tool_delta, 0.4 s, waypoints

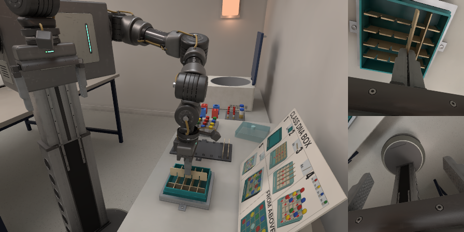R -276 149 471, 0 100 0, -70 0 -71, 110. L 35 445 574, 0 100 0, -27 0 -96, 1. Base. Camera 1391, -1 39 92, 100 3 0

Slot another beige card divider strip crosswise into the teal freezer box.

R500500500 L500500519500500500499 B500500500
